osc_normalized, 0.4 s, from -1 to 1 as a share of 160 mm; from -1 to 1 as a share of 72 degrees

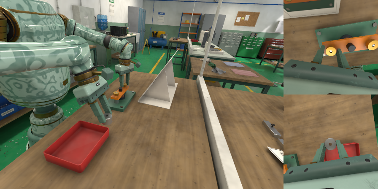R 434 -353 142, 36 -12 -92, -28 -96 1, 34. L 471 54 85, -1 0 -100, -63 -78 0, 37. Base. Camera 523 -742 425, 6 89 -46, 100 -4 6

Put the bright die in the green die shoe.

[0.000, 0.000, 0.000, 0.000, 0.000, 0.000, 1.00, -0.005, 0.002, 0.002, -0.004, -0.003, -0.455, 0.32, 0.000, 0.000, 0.000]
